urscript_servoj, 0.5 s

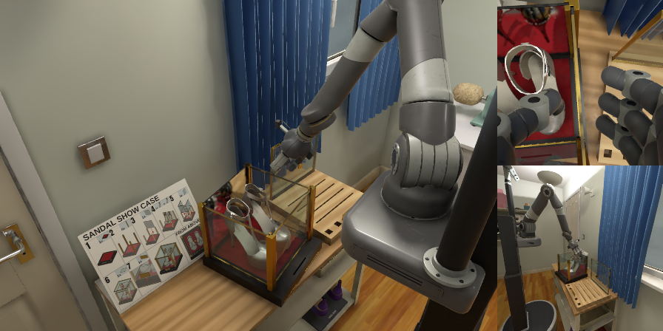R joints 59 39 39 133 -149 17 -163, 542 -155 1047, 49 -2 -87, -3 -100 0, 40, tips 0 -33 176, 30 30 178, 0 30 178, -30 30 178. Torso joints 963. Base. Camera -90 733 1814, 54 -61 -57, -77 -64 -4
servoj([1.0352, 0.6843, 0.6769, 2.3239, -2.5919, 0.3047, -2.8386])
rq_move(189)
set_thumb([0.000, -0.033, 0.176])
set_index([0.030, 0.030, 0.178])
set_middle([0.000, 0.030, 0.178])
set_ring([-0.030, 0.030, 0.178])
set_torso([0.963])
set_base([0.000, 0.000, 0.0000])

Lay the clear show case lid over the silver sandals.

servoj([1.0450, 0.6640, 0.6033, 2.2390, -2.3312, -0.0110, -2.6505])
rq_move(188)
set_base([0.000, 0.000, 0.0004])
